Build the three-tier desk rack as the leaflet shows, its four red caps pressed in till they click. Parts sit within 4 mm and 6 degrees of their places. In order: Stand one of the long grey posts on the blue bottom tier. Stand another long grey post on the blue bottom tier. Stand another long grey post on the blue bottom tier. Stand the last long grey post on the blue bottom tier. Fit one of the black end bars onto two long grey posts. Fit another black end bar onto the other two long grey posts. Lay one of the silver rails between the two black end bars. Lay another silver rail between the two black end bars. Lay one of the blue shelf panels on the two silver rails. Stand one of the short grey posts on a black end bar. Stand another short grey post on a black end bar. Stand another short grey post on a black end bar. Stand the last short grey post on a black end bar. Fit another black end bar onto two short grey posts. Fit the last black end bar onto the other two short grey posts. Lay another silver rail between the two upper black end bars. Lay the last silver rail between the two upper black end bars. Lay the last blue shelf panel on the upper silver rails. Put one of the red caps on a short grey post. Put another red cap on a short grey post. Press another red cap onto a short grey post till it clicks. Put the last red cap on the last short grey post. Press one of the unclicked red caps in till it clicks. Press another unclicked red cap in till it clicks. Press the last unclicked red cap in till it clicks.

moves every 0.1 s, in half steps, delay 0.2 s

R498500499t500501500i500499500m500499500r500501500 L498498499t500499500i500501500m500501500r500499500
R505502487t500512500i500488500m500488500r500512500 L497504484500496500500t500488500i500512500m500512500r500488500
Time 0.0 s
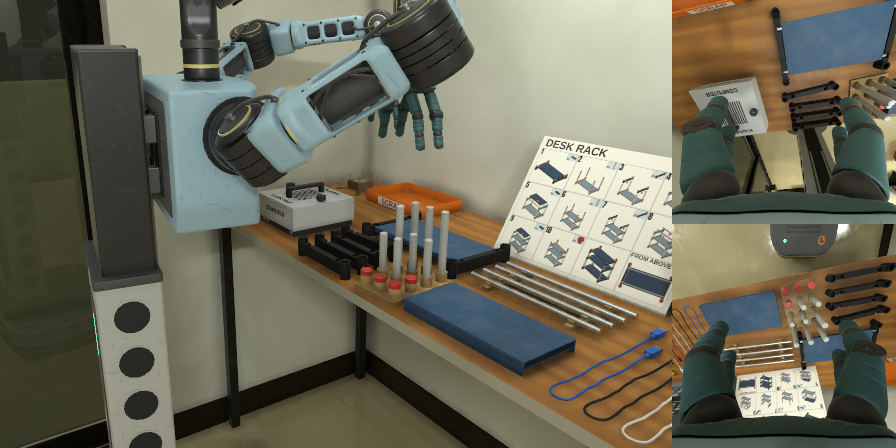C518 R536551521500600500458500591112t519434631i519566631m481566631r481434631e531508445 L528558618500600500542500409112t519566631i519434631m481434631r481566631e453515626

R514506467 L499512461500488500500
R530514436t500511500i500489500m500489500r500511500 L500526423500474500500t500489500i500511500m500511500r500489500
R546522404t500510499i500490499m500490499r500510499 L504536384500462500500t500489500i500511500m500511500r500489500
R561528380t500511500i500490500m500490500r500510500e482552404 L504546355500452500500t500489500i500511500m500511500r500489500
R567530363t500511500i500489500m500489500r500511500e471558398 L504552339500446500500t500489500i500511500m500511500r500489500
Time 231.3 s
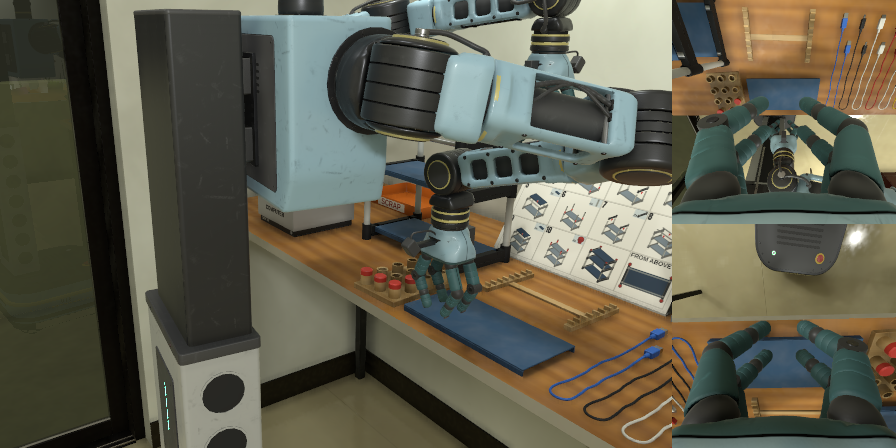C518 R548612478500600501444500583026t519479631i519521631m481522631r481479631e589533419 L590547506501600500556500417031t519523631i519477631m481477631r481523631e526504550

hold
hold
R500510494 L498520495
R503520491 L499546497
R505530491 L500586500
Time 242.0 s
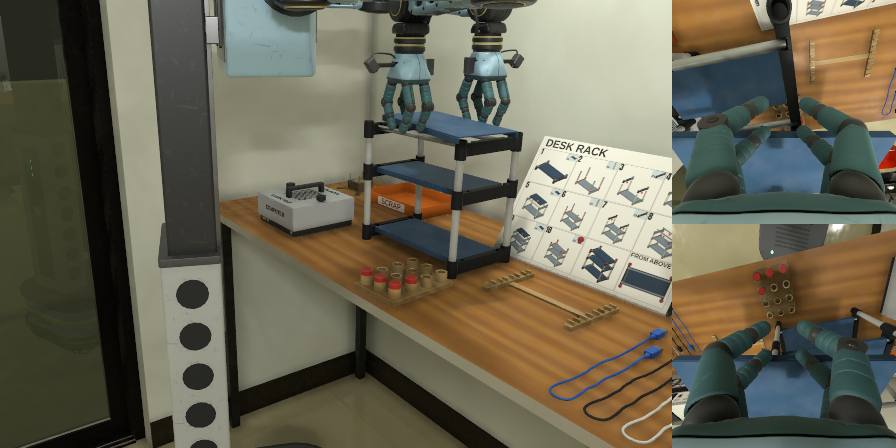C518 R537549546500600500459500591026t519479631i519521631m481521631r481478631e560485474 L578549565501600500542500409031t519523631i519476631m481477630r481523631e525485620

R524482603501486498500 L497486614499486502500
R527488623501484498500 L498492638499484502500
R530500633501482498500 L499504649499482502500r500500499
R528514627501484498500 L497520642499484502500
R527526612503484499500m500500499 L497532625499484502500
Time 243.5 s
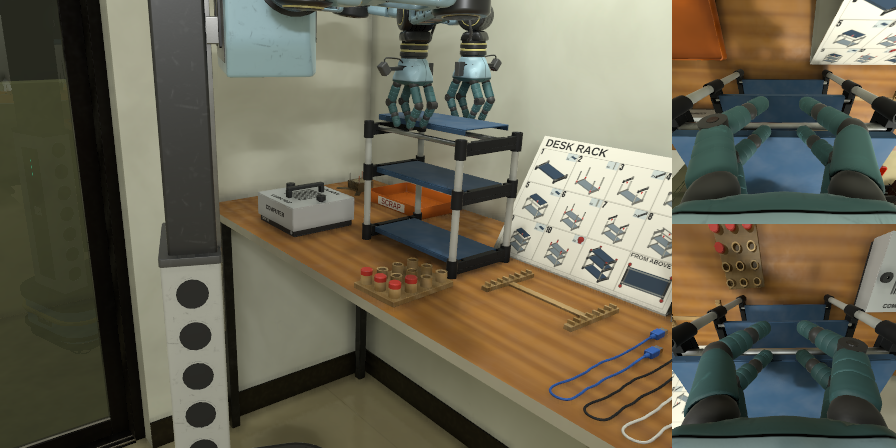C518 R543553582499600499443500582026t519479631i519521631m481522631r481479630e552489507 L581553608500600500557500418031t519523631i519476631m481477631r481523631e511487639

R506508502m500500501 L489510494
R506512502 L489512494
R508512503503500499500 L489514494501500503500
R508512503 L489516494
R508512501m500501500 L490516492
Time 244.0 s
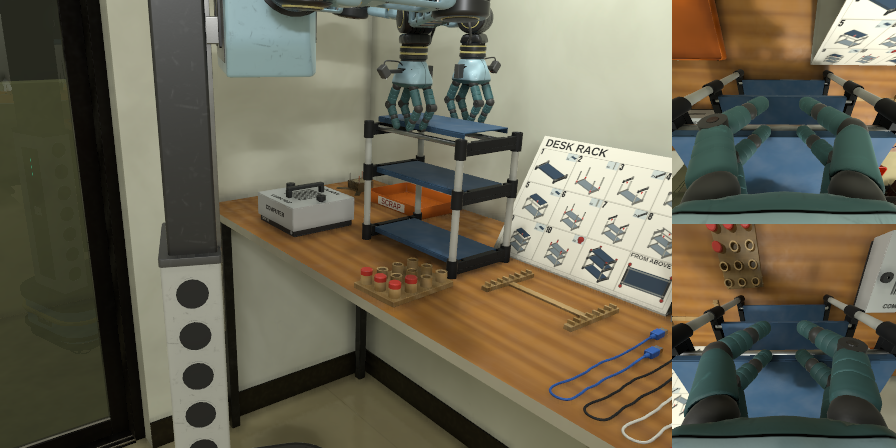C518 R543555582499600499443500582026t519479631i519521631m481521631r481478631e552490507 L581555608500600500557500418031t519523631i519476631m481477631r481523631e511488640

R506512500 L490516492r500500499
R506512500 L491514490
R506512500r500501500 L491514490
R506514500 L491514490
L491512490
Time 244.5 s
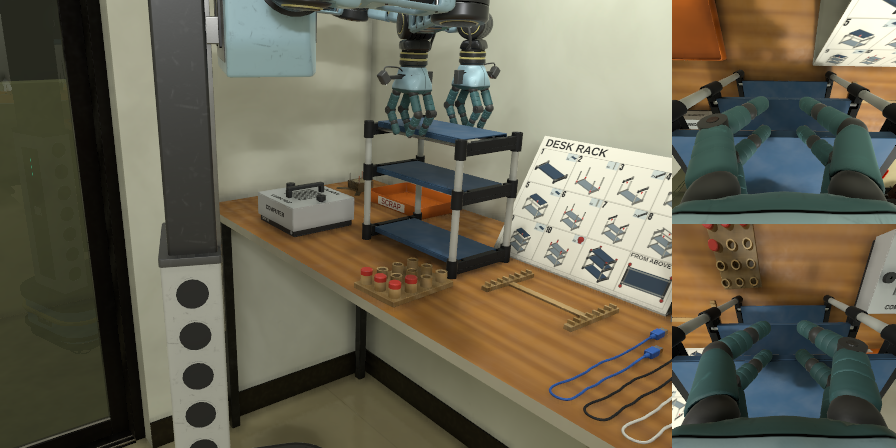C518 R543558583498600500443499582026t519479631i519521631m481521631r481478631e552492507 L581558608500600501557501418031t519523631i519476631m481477631r481523631e512489639

R506506500
hold
hold
hold
R508498501 Lm500500499r500500501
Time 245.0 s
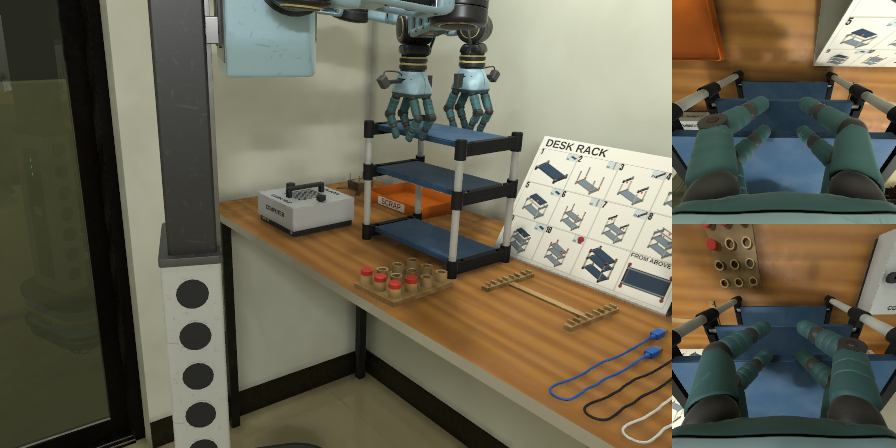C518 R543560583499600500443499582026t519479631i519521631m481522631r481479631e551493507 L580560608500600501557501418031t519523631i519476631m481477631r481523631e512490639

hold
Rm500501499r500499500
hold
Lr500501500
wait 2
R496498492t500497500i500503500m500503500r500496500 L499500497t500503500i500498500m500497500r500504500
R488494487m500503501 L508500503r500505500
R489474483m500504501r500495500 L509500503t500502500i500498500m500496501
R494454476 L508494503r500505501
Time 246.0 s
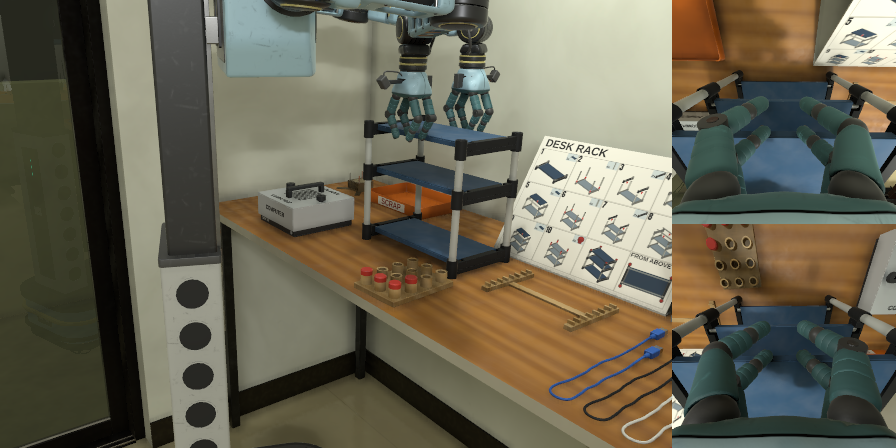C518 R543560582499600500443499582028t519478631i519522631m481523630r481478631e551493507 L581560608500600500557500418033t519525631i519476631m481476630r481523631e512490639

R509448441m500501500r500499500e526468446 L499474497m500499500r500501500
R526456401m500499500r500501500 L488450487501502498500m500501500r500499500e495474507
R538468363 L459440455501510498500e486468516
R545480342500500500500 L427444420500520500500
R547492332 L400464391500528500500
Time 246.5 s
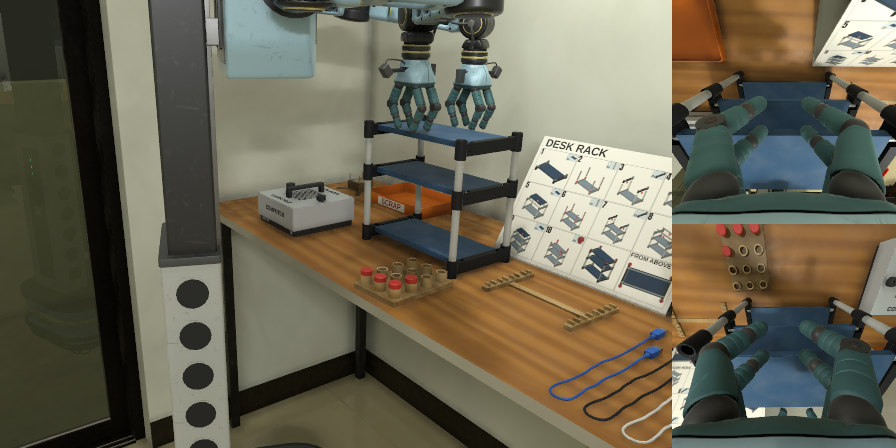C518 R545552573500600501443499582032t519476631i519524631m481525631r481475631e555489499 L581556609500600500557500418035t519526631i519474631m481473631r481527631e512489639

R547502332 L383480378499532502500
R546512334 L376492373499534502500
R548518334 L374500373499534502500
R548522334 L376516373497534501500
R547522332 L383536378497532501500
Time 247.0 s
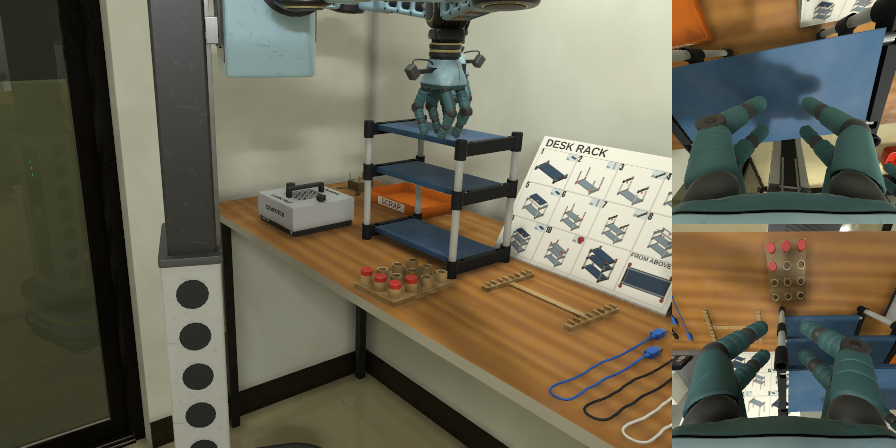C518 R555552542500600502443499582032t519476631i519524631m481524631r481476631e559486468 L562550588500600501540500408035t519526631i519474631m481474631r481527631e509485642

R547522332e433500358 L395572391497528501500
R547522332e421498367 L407604404499524502500
R548522334496500499500e416498382 L417628414499522502500
R547522336e411500395 L421638420497522501500
R547522336e409500407 L423640420498522499500
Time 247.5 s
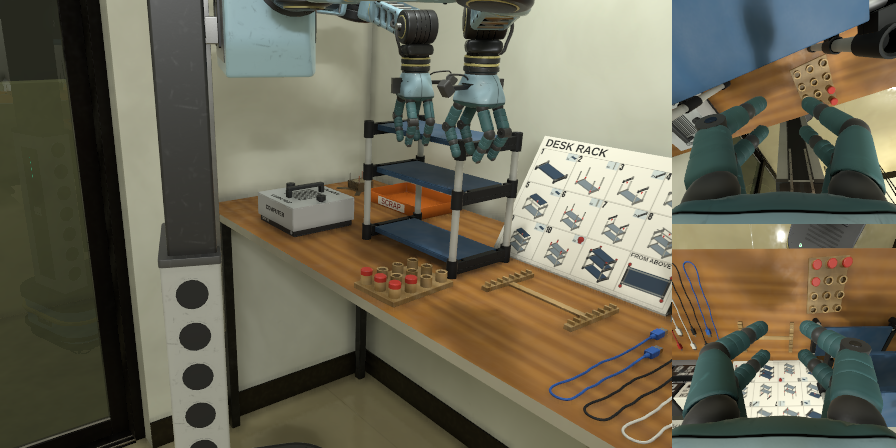C518 R565556510500600502443498582032t519476631i519524631m481524631r481476631e549487438 L542562566500600501522501402035t519526631i519474631m481474631r481526631e514490636

R545522336 L422640422498520499500
R543520343 L422640422498520499500
R539518352 L422640422498520499500
R531516379 L425636426498520499500e503586410
R524512411 L431628432499518497500
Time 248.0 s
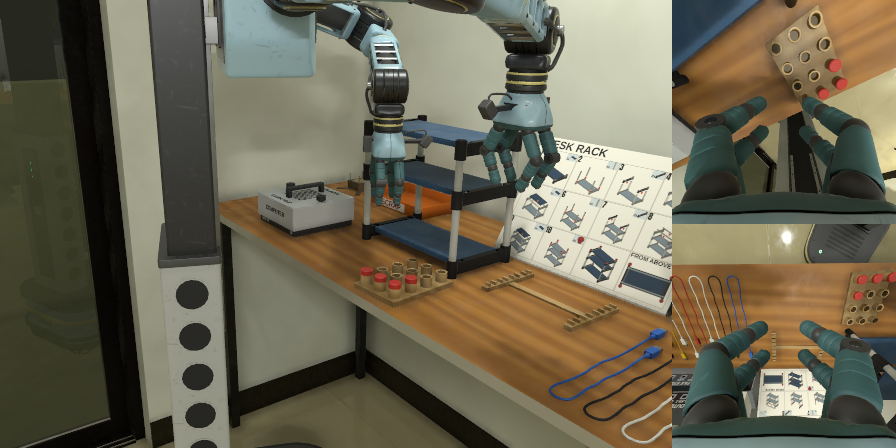C518 R575560479500600501443499582032t519476631i519524631m481524631r481476631e532487420 L527590550500600501508501400035t519526631i519474631m481474631r481526631e521506623

R513506447 L443604445497516497500
R505502474 L458578459497512497500
L475546476
L487524489
hold
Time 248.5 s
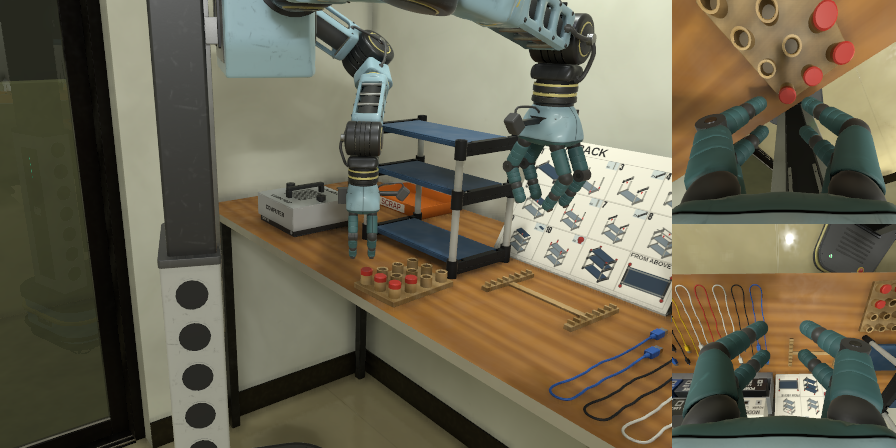C518 R579562464500600501443500582032t519476631i519524631m481524631r481476631e524488415 L516611538500600500497500400035t519526631i519474631m481474631r481526631e520521607

hold
L497500501
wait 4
R499498504
hold
hold
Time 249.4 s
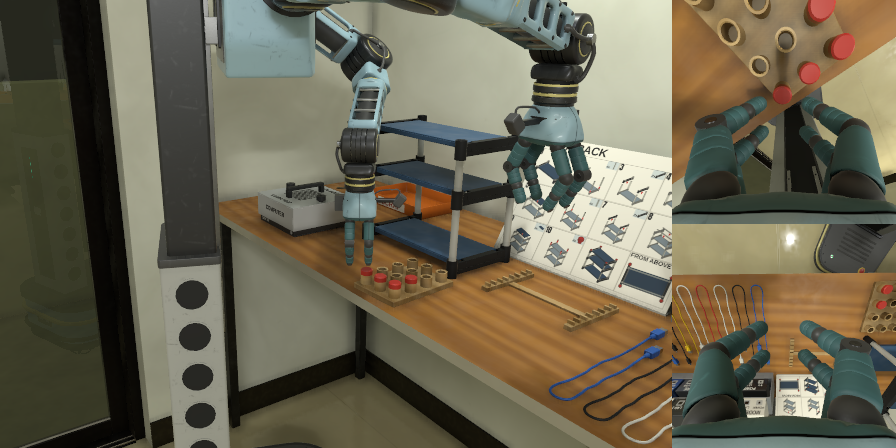C518 R579562464500600500443500582032t519476631i519524631m481524631r481476631e524488415 L515613537501600499496499400035t519526631i519474631m481474631r481526631e519523605

hold
hold
L495516502t500498499i500503499m500503499r500496499
L492534504t500495499i500509498m500509498r500491498
L492548505t500499500i500503500m500503500r500497500
L494548504t500501501i500498501m500498501r500501501
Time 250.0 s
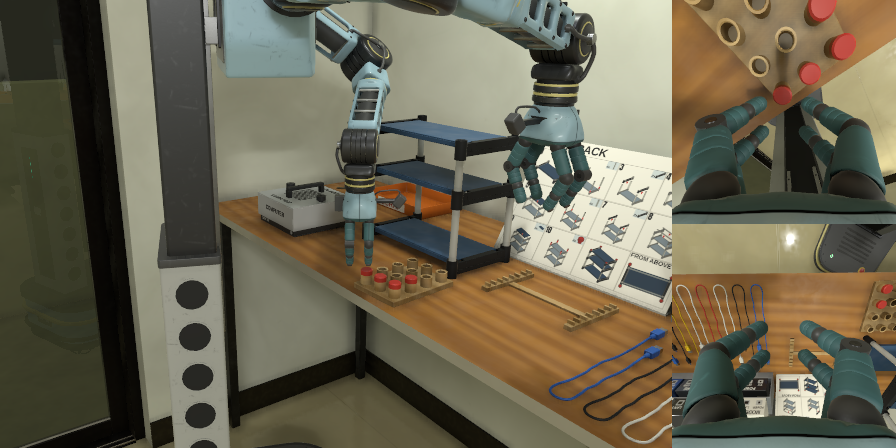C518 R579562464500600500443500582032t519476631i519524631m481524631r481476631e524488415 L515614537501600499496499400034t519525630i519475631m481475631r481525631e519523605

L497534503r500504501
hold
hold
L497502501
hold
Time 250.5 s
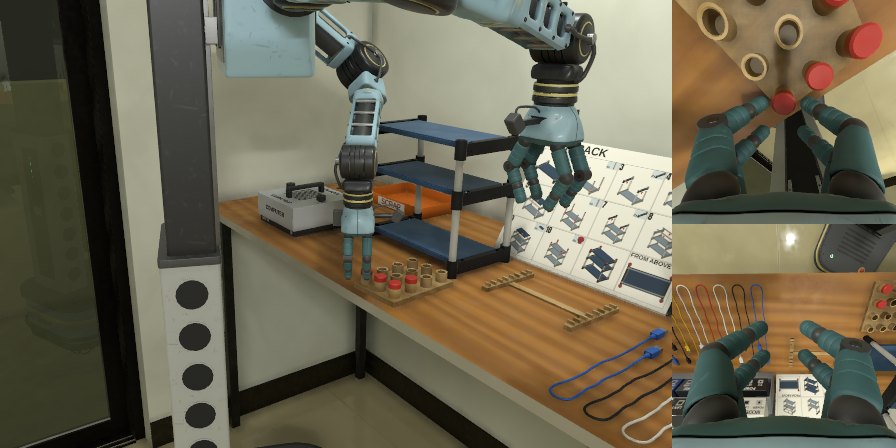C518 R579562464500600500443500582032t519476631i519524631m481524631r481476631e524488415 L515622537501600500496500400033t519525631i519475631m481475631r481524631e517527603

hold
Lt500489500i500511500m500511500r500489500
Lt500492498i500512497m500512497r500489497
Lt500496500i500504500m500504500r500496500
Lm500505500r500496500
Lt500488496i500516494m500514495r500487495
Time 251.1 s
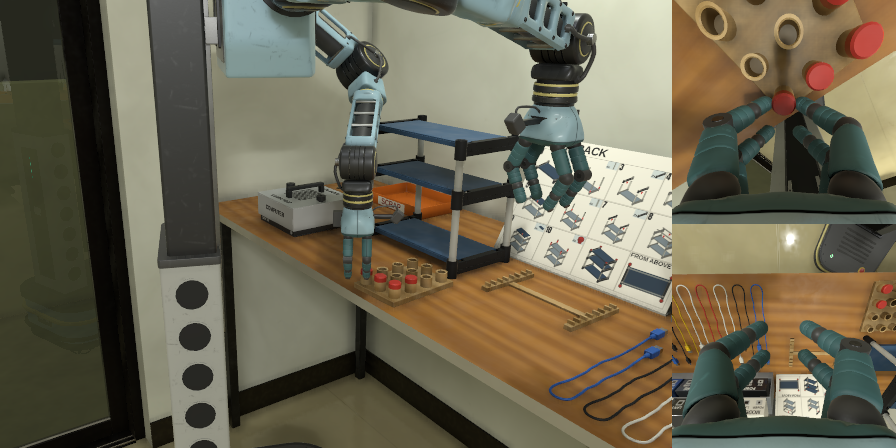C518 R579562464500600500443500582032t519476631i519524631m481524631r481476631e524488415 L514622537501600499496499400021t519519631i519481631m481483630r481517630e517527603

Lt500477490i500532484m500530484r500470485
Lt500470484i500542472m500537473r500462474
Lt500473485m500527480r500472480
L497492501t500473486i500541473m500526481r500474481
L497480501t500474487i500540474m500525482r500475482
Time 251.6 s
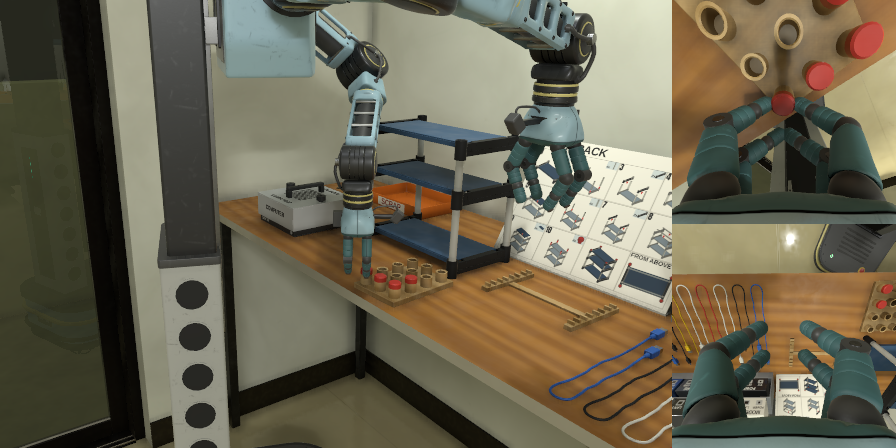C518 R579562464500600500443500582032t519476631i519524631m481524631r481476631e524488415 L514622537501600499496499400018t519516630i519482631m481495626r481505626e517527603

L501460503t500475487
L507440505
L522416510500496500500
L543390516500492500500
L563372521502490501500
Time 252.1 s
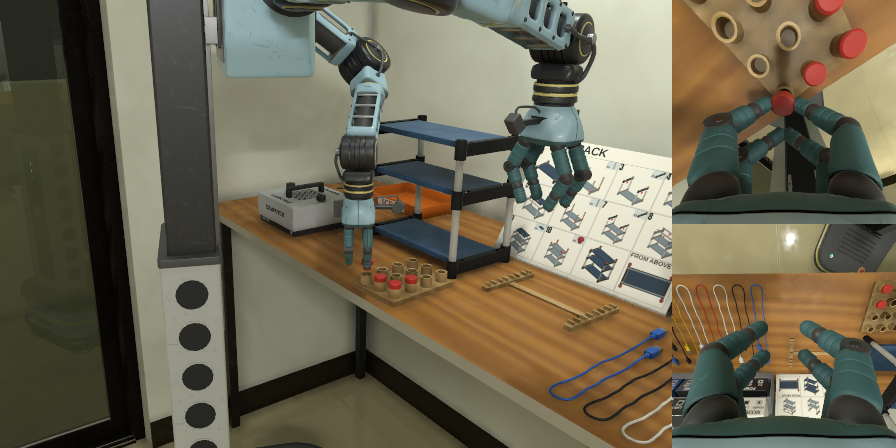C518 R579562464500600500443500582032t519476631i519524631m481524631r481476631e524488415 L515615537501600499496499400018t519516630i519482631m481495626r481505626e518525605

L576360526502488501500
L581354528502488501500
L583352528500486500500
L583352528500486500500
L583352528500486500500
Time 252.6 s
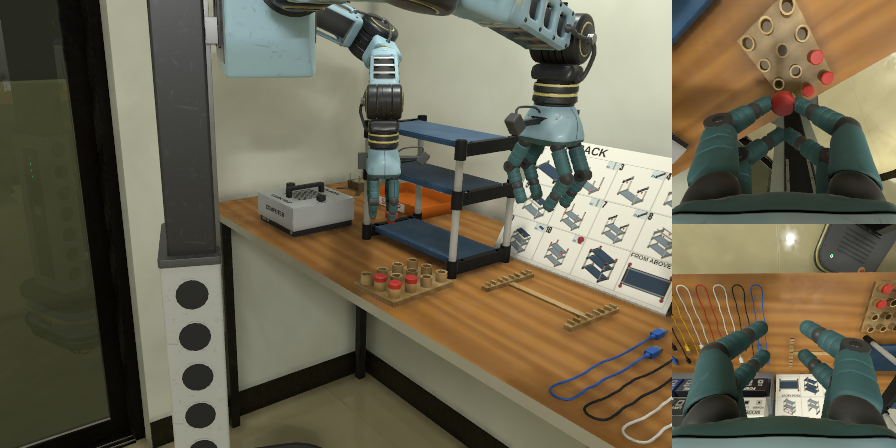C518 R579562464500600500443500582032t519476631i519524631m481524631r481476631e524488415 L528590542501600500503500400018t519516630i519482631m481495626r481505626e523511613

L584352527500486500500
L586350527500486500500
L588360528499486502500
L587378530501486503500
L583412528500486500500
